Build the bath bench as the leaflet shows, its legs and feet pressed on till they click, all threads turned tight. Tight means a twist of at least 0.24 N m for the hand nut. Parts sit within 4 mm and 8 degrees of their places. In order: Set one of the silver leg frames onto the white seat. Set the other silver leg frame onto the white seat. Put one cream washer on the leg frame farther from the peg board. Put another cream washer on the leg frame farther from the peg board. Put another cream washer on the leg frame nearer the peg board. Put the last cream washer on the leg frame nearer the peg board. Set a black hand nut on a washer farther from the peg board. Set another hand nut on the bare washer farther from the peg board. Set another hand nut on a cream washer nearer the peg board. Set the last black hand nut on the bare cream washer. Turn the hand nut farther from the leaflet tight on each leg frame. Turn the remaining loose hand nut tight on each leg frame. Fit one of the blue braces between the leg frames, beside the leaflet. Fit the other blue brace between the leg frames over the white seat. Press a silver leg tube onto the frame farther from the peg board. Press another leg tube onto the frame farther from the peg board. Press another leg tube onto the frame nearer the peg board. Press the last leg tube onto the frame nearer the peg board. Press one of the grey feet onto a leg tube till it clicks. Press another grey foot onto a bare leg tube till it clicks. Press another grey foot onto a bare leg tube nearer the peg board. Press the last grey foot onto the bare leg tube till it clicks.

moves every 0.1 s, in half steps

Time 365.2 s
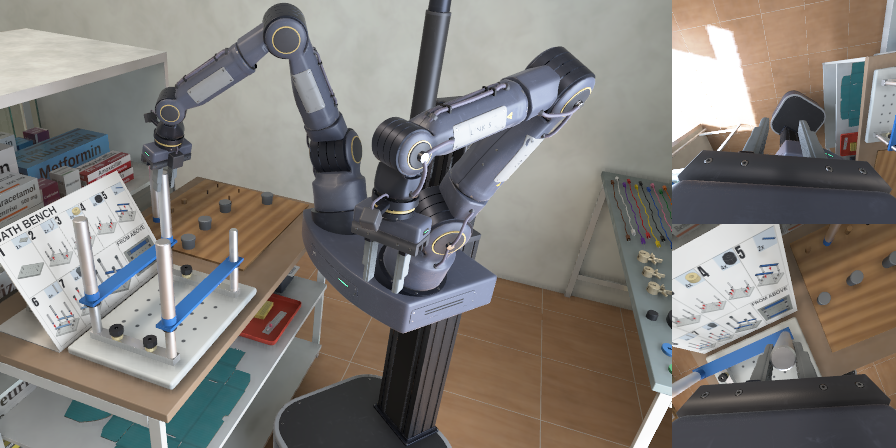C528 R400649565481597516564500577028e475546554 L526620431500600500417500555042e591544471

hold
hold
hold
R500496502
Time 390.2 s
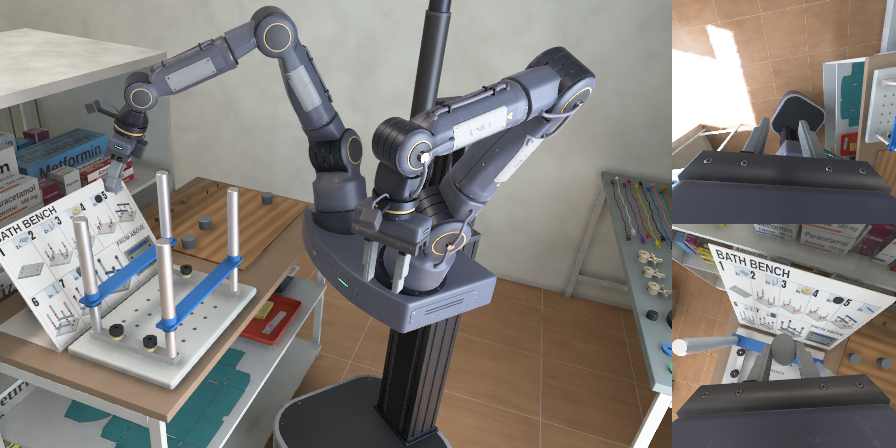C528 R379635538465594498494499600033e468548560 L526620431500600500417500555042e591544471

R492462388498460500500
R494462386498460500500
R495464392500462500500
R498466395500464500500
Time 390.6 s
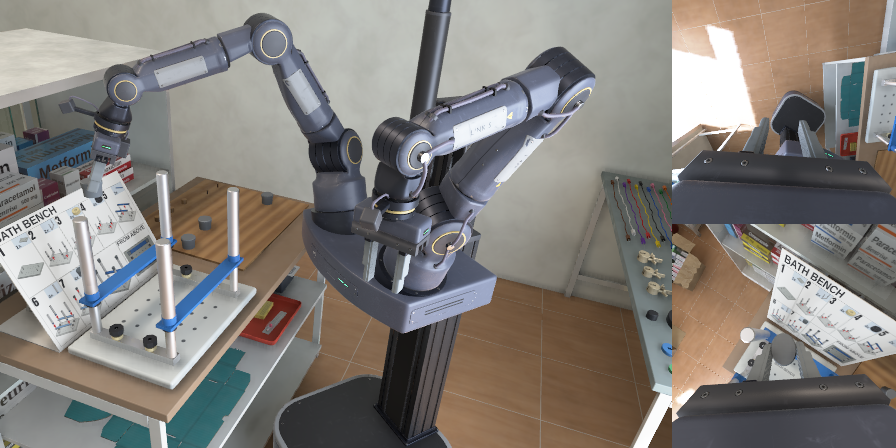C528 R377628514467594489466499594033e465551555 L526620431500600500417500555042e591544471

R497472406498468500500
R498478418498472500500
R498492445498480500500
R500510475
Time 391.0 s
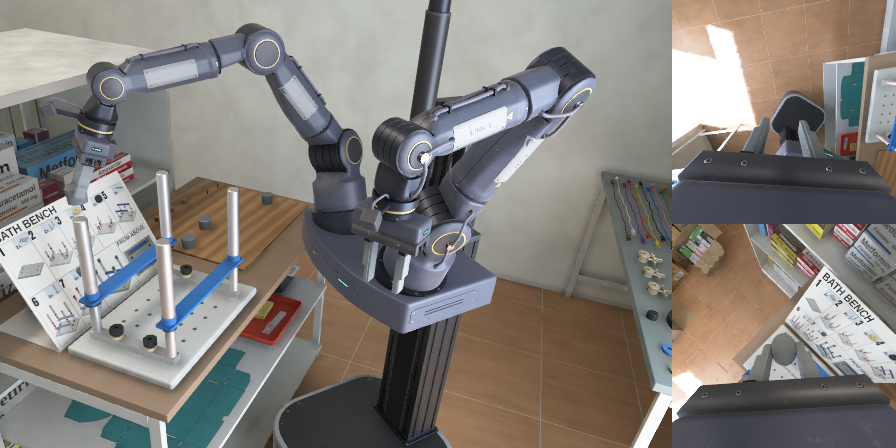C528 R376625499469593482450500587033e461555549 L526620431500600500417500555042e591544471

R501518496
R501518504
R501512504
hold
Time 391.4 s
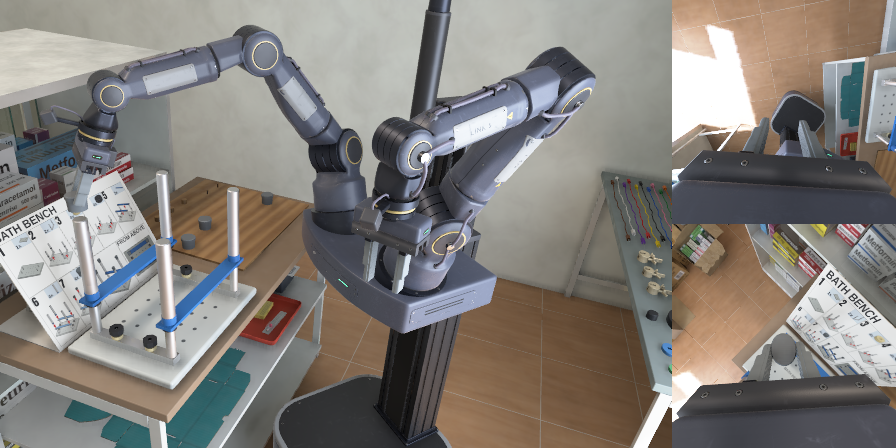C528 R376628499469593482450500587033e461556549 L526620431500600500417500555042e591544471

hold
hold
hold
hold
R501498504
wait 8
R500506502
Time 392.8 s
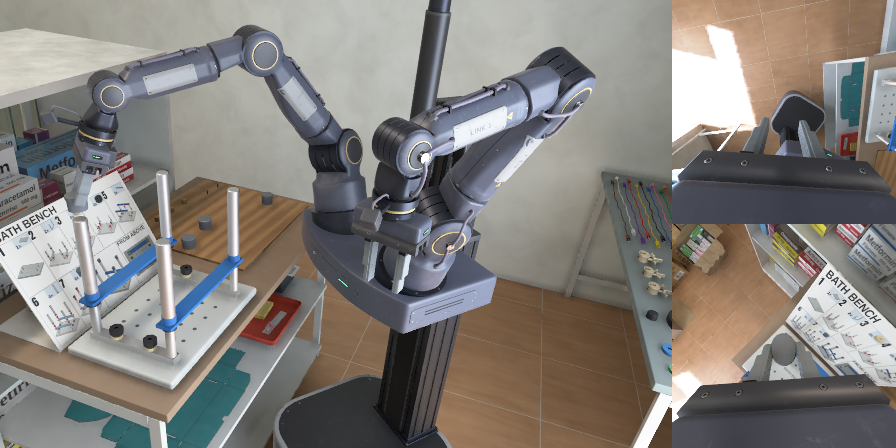C528 R376628499469593482450500587033e461556549 L526620431500600500417500555042e591544471

R500514502
R500518502
R502516501
R502516501
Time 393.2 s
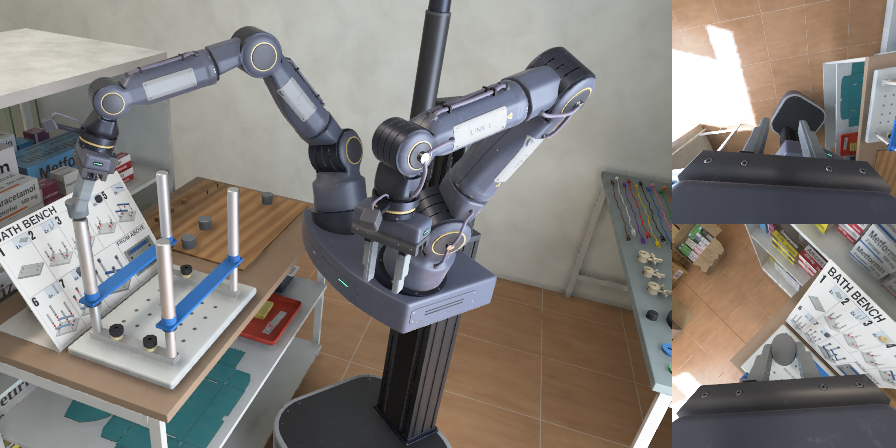C528 R376632499469593482450500587033e460557548 L526620431500600500417500555042e591544471

R502514501
R500514502500500500505e499504490
R500514502
R502520501500500502490
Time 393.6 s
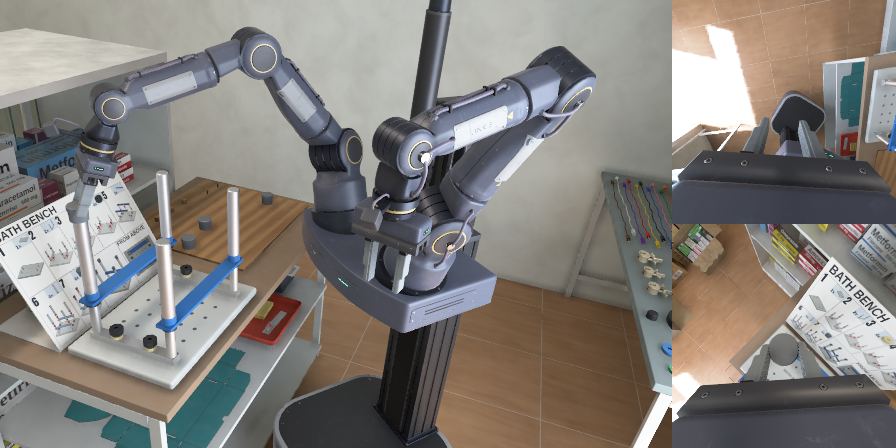C528 R376634499469593482450500587039e460557547 L526620431500600500417500555042e591544471

R502534501500500500490
R500550502501500498490
R498556500
R500532502
